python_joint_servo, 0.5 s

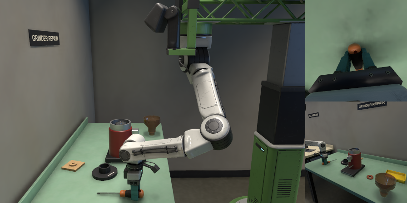R joints -102 56 120 106 -47 -76 -12, 584 158 14, 0 0 -100, 13 99 0, 36. Torso joints 507. Base. Camera 541 1062 640, -3 -97 -24, -100 3 0
arm.servo_j([-1.775, 0.973, 2.099, 1.854, -0.825, -1.329, -0.208])
arm.gripper.move(0.036)
torso.move(0.507)
base.move(0.000, 0.000, 0.000)

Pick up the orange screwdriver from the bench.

arm.servo_j([-1.776, 0.985, 2.087, 1.885, -0.834, -1.352, -0.221])
arm.gripper.move(0.029)
